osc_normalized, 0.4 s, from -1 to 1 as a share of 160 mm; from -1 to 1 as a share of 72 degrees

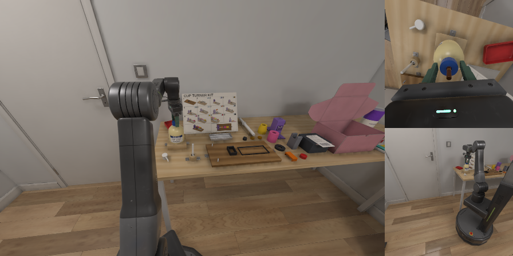R 530 -356 945, 0 0 -100, 98 -18 0, 55. Head -34 31. Camera -94 -52 1319, 71 -48 -51, -57 -82 0

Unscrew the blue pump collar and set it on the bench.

[-0.002, 0.000, 0.000, 0.002, 0.002, 0.000, 0.44, 0.000, 0.000]
